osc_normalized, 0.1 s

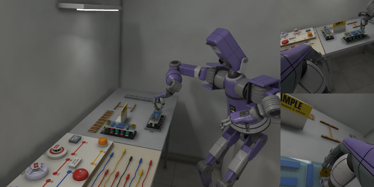R 411 -332 908, 1 -2 -100, 42 -91 2, 21, tips 15 28 124, 24 63 125, 6 65 126, -10 43 56. L 361 297 1062, -27 -32 -91, -76 64 0, 96, tips 15 12 123, 21 -106 124, 4 -106 125, -13 -107 122. Base. Camera 1233 985 1582, -42 -84 -35, -90 43 5

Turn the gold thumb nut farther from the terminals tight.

[0.000, 0.000, 0.000, 0.000, 0.002, 0.274, 0.47, 0.000, 0.000, 0.000, 0.000, 0.007, 0.000, 0.000, 0.013, 0.000, 0.000, 0.000, 0.000, 0.000, 0.000, 0.000, 0.000, 0.000, 0.000, -1.00, 0.000, 0.000, 0.000, 0.000, 0.000, 0.000, 0.000, 0.000, 0.000, 0.000, 0.000, 0.000, 0.000, 0.000, 0.000]
